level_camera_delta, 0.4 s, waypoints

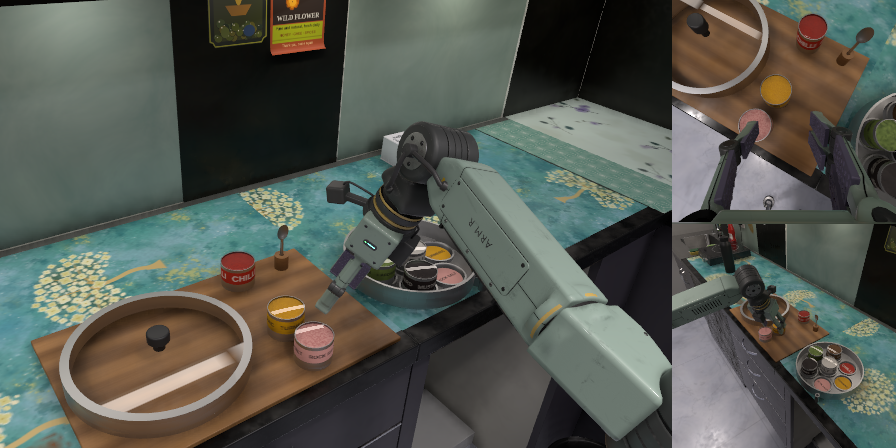R 38 495 659, -39 91 17, 39 0 92, 64. Camera 1440, 4 51 86, 100 -7 0

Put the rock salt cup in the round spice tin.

R475516462500500500500
